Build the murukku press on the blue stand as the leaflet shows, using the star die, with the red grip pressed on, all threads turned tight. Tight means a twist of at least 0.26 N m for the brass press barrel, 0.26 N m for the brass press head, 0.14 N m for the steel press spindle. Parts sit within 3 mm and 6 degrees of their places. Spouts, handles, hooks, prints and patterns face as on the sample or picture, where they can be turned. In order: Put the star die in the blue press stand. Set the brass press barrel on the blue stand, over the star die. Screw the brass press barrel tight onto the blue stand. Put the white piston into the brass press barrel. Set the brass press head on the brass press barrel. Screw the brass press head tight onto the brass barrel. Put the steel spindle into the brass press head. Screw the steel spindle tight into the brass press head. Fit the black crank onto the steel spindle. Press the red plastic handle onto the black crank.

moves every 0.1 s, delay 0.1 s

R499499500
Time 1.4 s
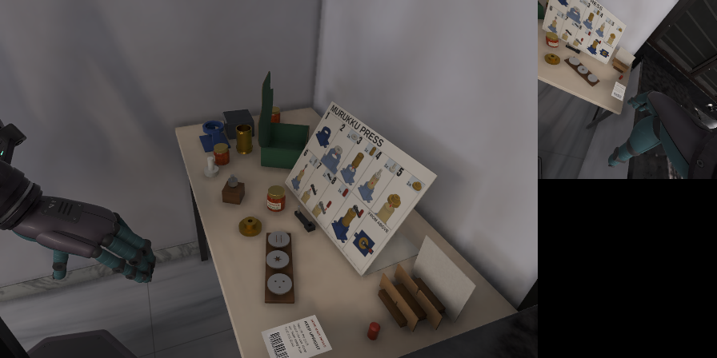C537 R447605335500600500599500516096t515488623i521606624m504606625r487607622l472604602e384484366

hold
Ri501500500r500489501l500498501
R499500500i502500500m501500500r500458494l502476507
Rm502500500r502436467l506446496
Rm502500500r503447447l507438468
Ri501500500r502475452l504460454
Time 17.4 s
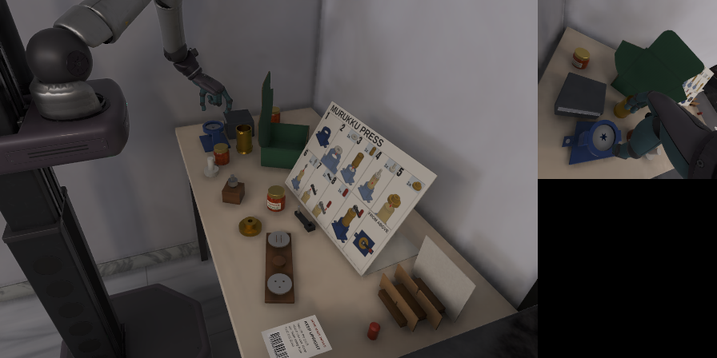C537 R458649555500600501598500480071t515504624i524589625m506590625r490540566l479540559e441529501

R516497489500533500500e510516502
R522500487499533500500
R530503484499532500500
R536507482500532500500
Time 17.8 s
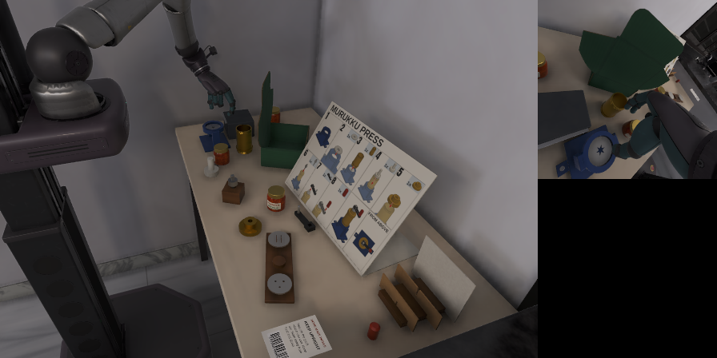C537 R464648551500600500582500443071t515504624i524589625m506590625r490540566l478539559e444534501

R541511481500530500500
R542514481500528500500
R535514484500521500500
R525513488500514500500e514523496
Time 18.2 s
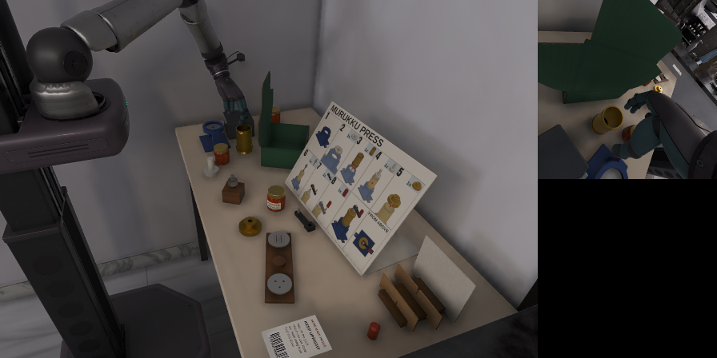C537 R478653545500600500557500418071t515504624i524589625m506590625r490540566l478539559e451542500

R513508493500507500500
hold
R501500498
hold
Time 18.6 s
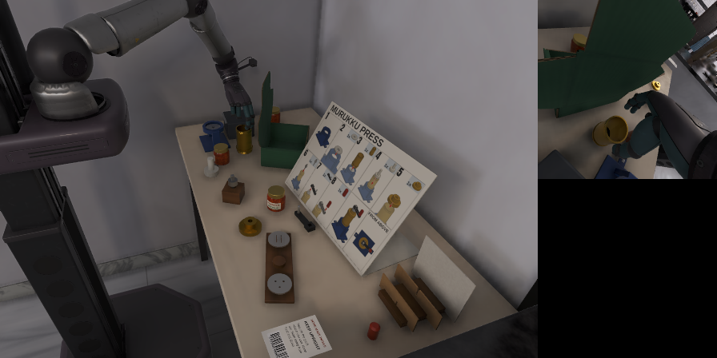C537 R483655543499600500549500413071t515504624i524589625m506590625r490540566l478539559e454547499

hold
R499507499
R499514499
R499520499500500499500
R500521499
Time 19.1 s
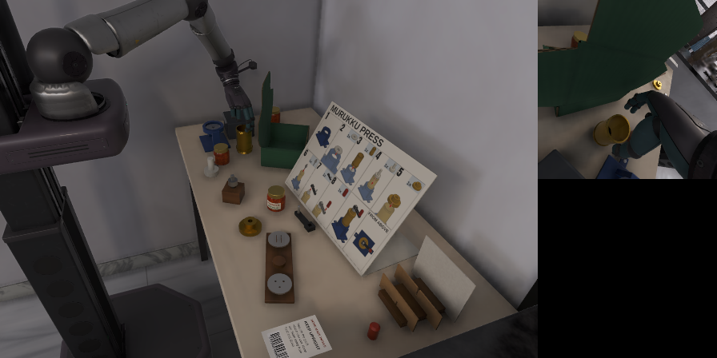C537 R483659543499600500549500413071t515504624i524589625m506590625r490540566l478539559e454549500

R499520499
R499518499
R499511499
R499505499
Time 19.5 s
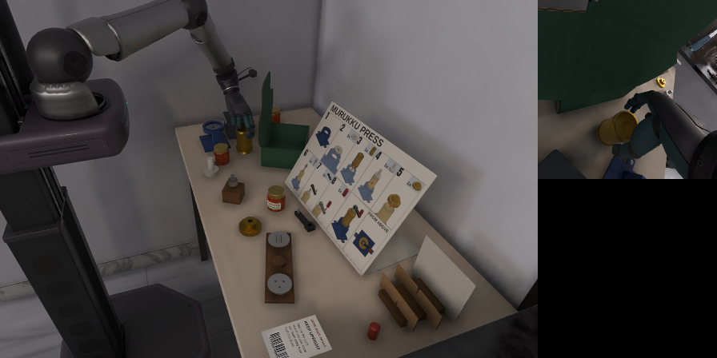C537 R483665543500600500549500413071t515504624i524589625m506590625r490540566l478539559e453555501

hold
hold
R499500499t500506500i500494500m500494500
Rt500512500i500488500m500488500
Ri500488500m500488500
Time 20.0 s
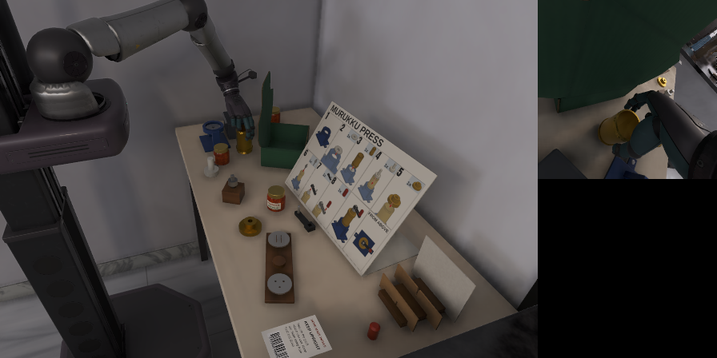C537 R483667543500600500549500413065t515506625i524586625m506587625r490540566l478539559e453556502

Rt500510500i500495500m500495500
Rt500499500m500499500
Rt501507499i499496499m500497499r500500499l501500499
Rt501515498i499491499m500492498r500500497l501500497
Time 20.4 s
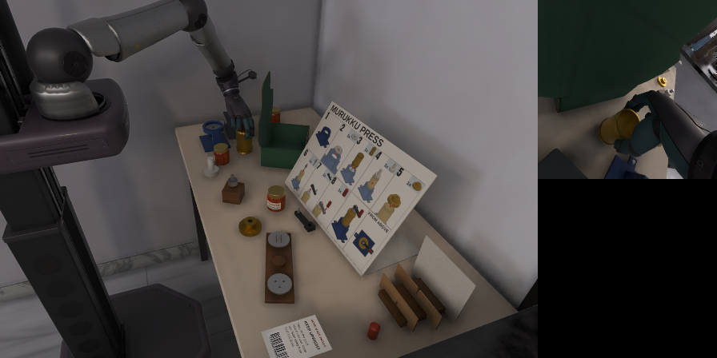C537 R483667543500600500549500413053t515512625i524580626m506580625r490540566l478539559e453556502

R500499499t502522497i499489499m500490498
Ri499489499r500500497
Rt502522496i499487498m500489497r500500497l501500498
Rl501501498
Rt501522496r500500497l501501498
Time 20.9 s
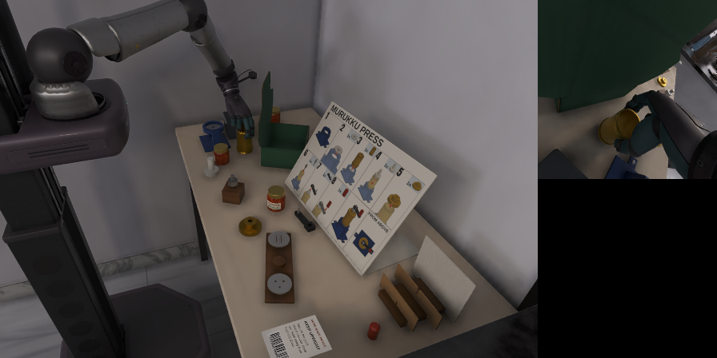C537 R483667543500600500549500413050t515513624i524579625m506578625r490540562l479540556e453557502

Rr500500497l500500498
R499498499
R499490499m500489498r500501497l500500498
R499482499
R500476499
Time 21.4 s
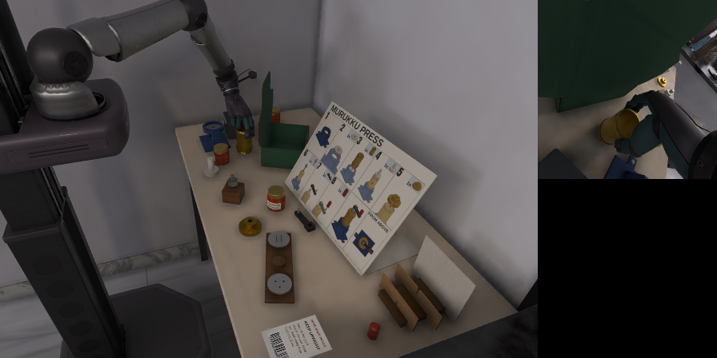C537 R483666543500600500549500413050t515513624i524578625m506578625r490540558l479540553e453556502

R500475498r500501499l500501499e504485495
R499482498e503490496
hold
Rt502523496r500501499l500501499
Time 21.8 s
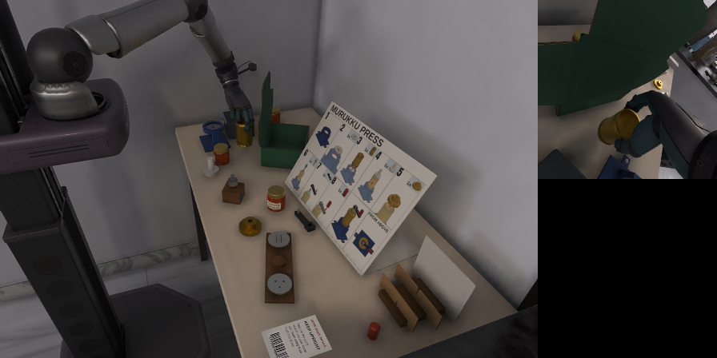C537 R483659543500600500549500413050t515513624i524578625m506578625r490541557l478541552e454550500

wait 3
R500497499
hold
Re500501499
Re500502498
Re500503498
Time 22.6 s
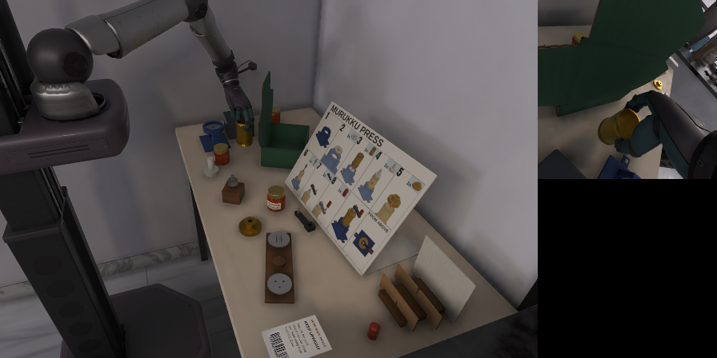C537 R483659543500600500549500413050t515513624i524578625m506578625r490542556l478542551e454550500

Re500503498
Re500503497
Re499504497
Re499504497
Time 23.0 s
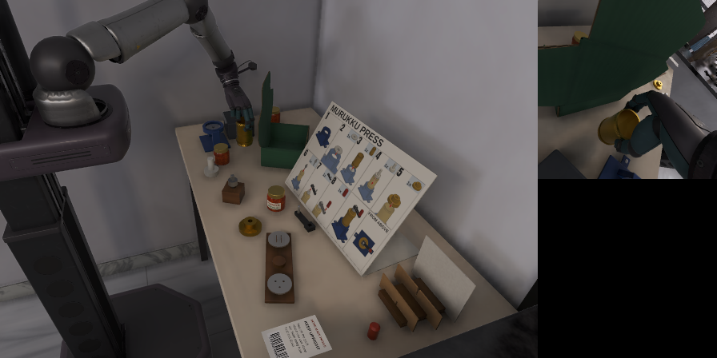C537 R483659543500600500549500413050t515513624i524578625m506578625r490542556l478542551e454551499

R499497499e499504496
Re499505496
Re499507495
Re499507495
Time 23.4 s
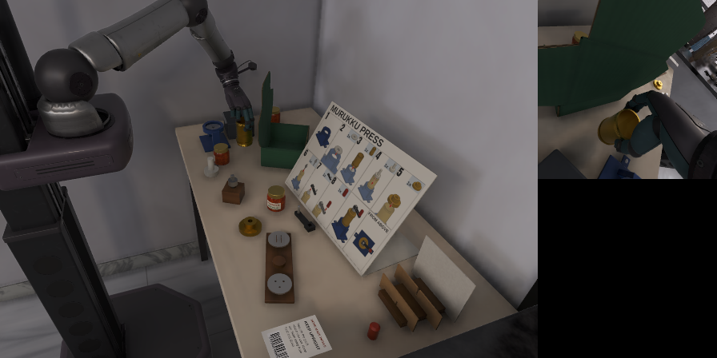C537 R483659543500600500549500413050t515513624i524578625m506578625r490542556l478542551e454552498

Re499507495
Re498507495
Re498508495
Re498508495
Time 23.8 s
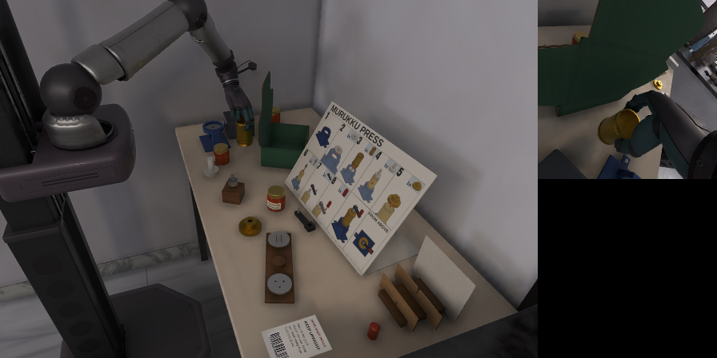C537 R483659544500600500549500413050t515513624i524578625m506578625r490542556l478542551e454555496

Re498508495
Re498508495
Re498509495
Re497509495
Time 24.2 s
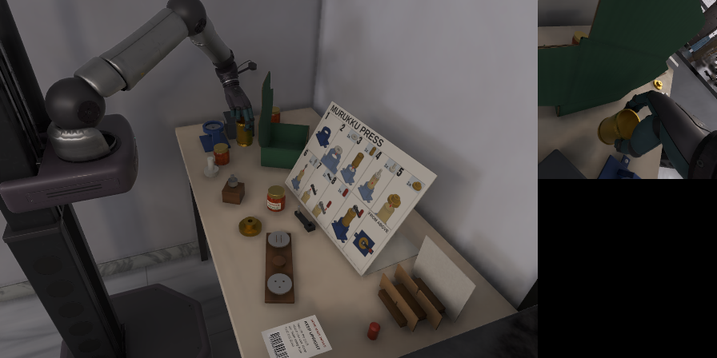C537 R483659543500600500549500413050t515513624i524578625m506578625r490542556l478542551e453557494

Re497510495
Re497510494
Re497511494
Rt503523496r499501500e497512494
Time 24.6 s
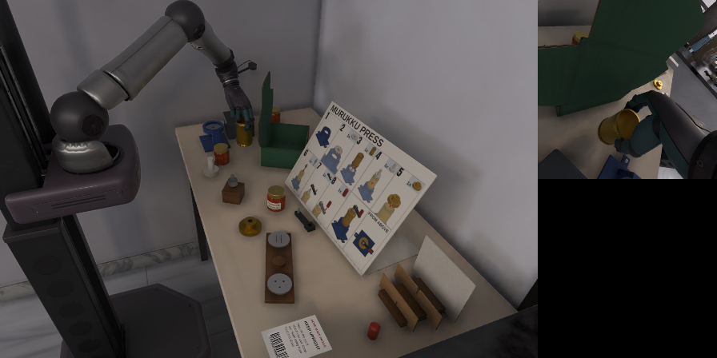C537 R483659543500600500549500413050t515513624i524578625m506578625r490542556l478542551e452561492

Re496512494
Re496512494
Re496512494
Re497513494
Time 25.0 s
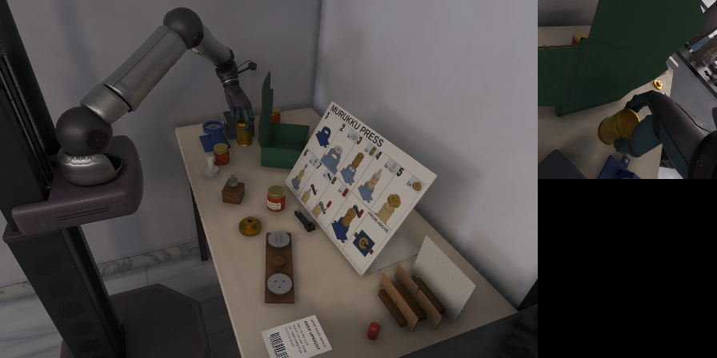C537 R483659543500600500549500413050t516513624i524578625m506577625r490543556l478542551e451564490

Re496513495
Re496514495
Re496514495
Re496514495
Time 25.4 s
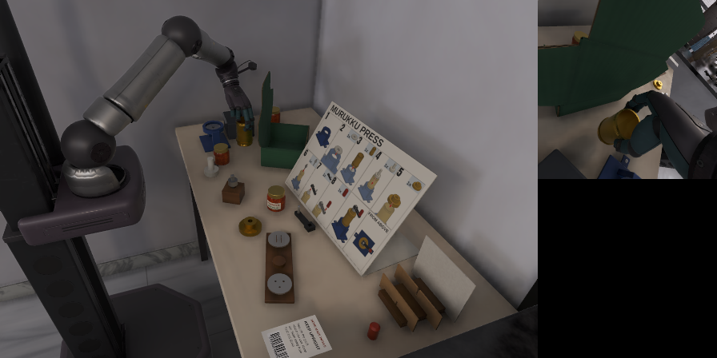C537 R483659544500600500549500413050t516513624i524578625m506577625r490543556l478542551e450569488

Re496514495
Re496515495
Re496516495
Re496516495
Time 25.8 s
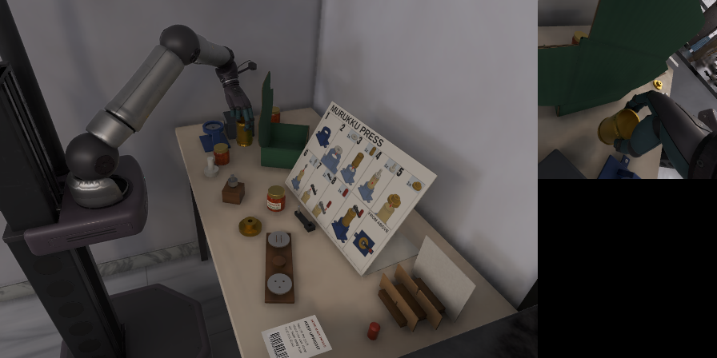C537 R483659543500600500549500413050t516513624i524578625m506577625r490543556l478542551e449574486

Re496516496
Rt501523496e496516496
Re496514497
Re497512498
